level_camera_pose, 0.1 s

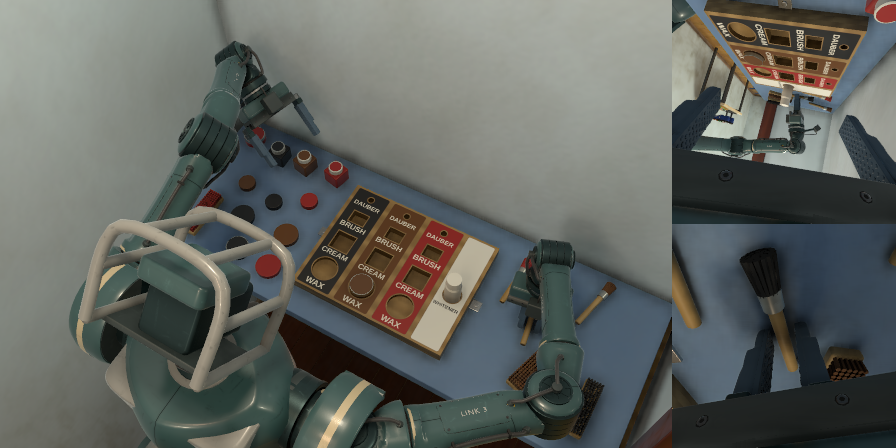R 296 1355 602, -7 98 -18, 92 0 -40, 21. L -171 1169 936, 52 63 -58, 72 5 70, 110. Base. Camera 1369, -6 84 53, 100 7 0
R574839400493598482592500460021 L457792484552563442572505570110 B500500500

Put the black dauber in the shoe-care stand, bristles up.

R574839401493598482591500460026
